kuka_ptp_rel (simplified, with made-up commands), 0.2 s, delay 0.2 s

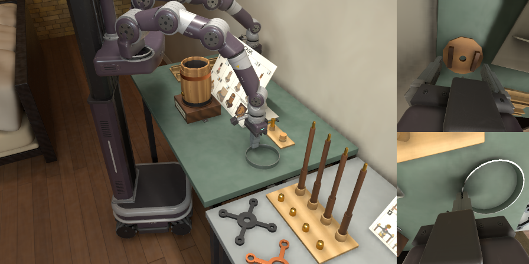R joints 21 74 19 58 0 28 -41, 504 -357 804, 1 0 -100, 35 -94 0, 3. L joints 10 88 5 38 0 49 -75, 593 279 833, -1 0 -100, -91 -41 1, 94. Torso joints 828. Base. Camera 264 -1421 1684, 1 80 -60, 100 -4 -4

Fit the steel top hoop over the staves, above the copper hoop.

R: PTP_REL {A1 -1.50, A2 -11.04, A3 2.74, A4 9.16, A5 0.03, A6 -0.97, A7 8.50}
R: GRIP(0.0)
